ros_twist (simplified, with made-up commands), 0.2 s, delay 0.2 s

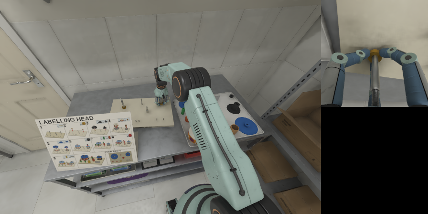R 649 59 888, 0 0 -100, 46 89 0, 22, tips 0 -18 146, 17 10 146, -17 9 146. Base. Head -12 50. Camera 45 194 1564, 63 -14 -76, -21 -98 0

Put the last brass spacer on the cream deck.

twist: {linear: {x: 0.000, y: 0.000, z: 0.000}, angular: {x: 0.00, y: 0.00, z: 0.00}}
gripper: {position: 0.027}
thumb: {thumb_x: 0.000, thumb_y: -0.027, thumb_z: 0.005}
index: {index_x: 0.028, index_y: 0.020, index_z: 0.005}
middle: {middle_x: -0.029, middle_y: 0.012, middle_z: 0.005}
cmd_vel: {linear: {x: 0.000, y: 0.000}, angular: {z: 0.00}}
head: {pan: 0.00, tilt: 0.00}
